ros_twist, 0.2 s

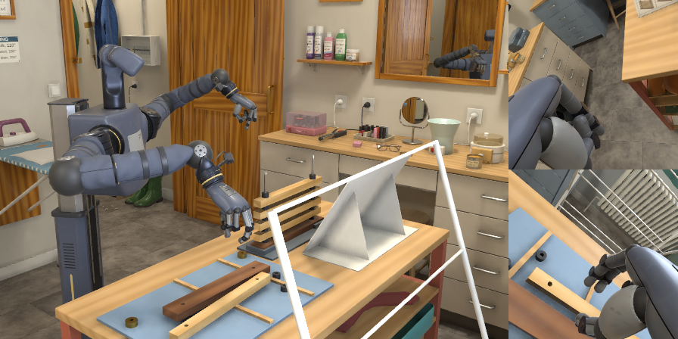R 531 -447 166, 0 0 -100, 89 -46 0, 34, tips 15 23 124, 24 71 125, 6 72 125, -10 40 66, -22 39 60. L 422 430 274, 3 0 -100, -100 3 -3, 0, tips 21 -44 80, 17 -47 124, 6 -44 74, -10 -40 66, -22 -39 60. Base. Camera 760 -1720 687, -14 96 -26, 99 14 0

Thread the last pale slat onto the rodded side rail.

right_twist: {linear: {x: -0.013, y: -0.240, z: -0.121}, angular: {x: -0.20, y: 0.12, z: -0.04}}
right_gripper: {position: 0.034}
right_thumb: {thumb_x: 0.000, thumb_y: 0.000, thumb_z: 0.000}
right_index: {index_x: 0.000, index_y: 0.000, index_z: 0.000}
right_middle: {middle_x: 0.000, middle_y: 0.000, middle_z: 0.000}
right_ring: {ring_x: 0.000, ring_y: 0.000, ring_z: 0.000}
right_little: {little_x: 0.000, little_y: 0.000, little_z: 0.000}
left_twist: {linear: {x: 0.000, y: 0.000, z: 0.000}, angular: {x: 0.00, y: 0.00, z: 0.00}}
left_gripper: {position: 0.000}
left_thumb: {thumb_x: 0.000, thumb_y: 0.000, thumb_z: 0.000}
left_index: {index_x: 0.000, index_y: 0.000, index_z: 0.000}
left_middle: {middle_x: 0.000, middle_y: 0.000, middle_z: 0.000}
left_ring: {ring_x: 0.000, ring_y: 0.000, ring_z: 0.000}
left_little: {little_x: 0.000, little_y: 0.000, little_z: 0.000}
cmd_vel: {linear: {x: 0.000, y: 0.000}, angular: {z: 0.00}}
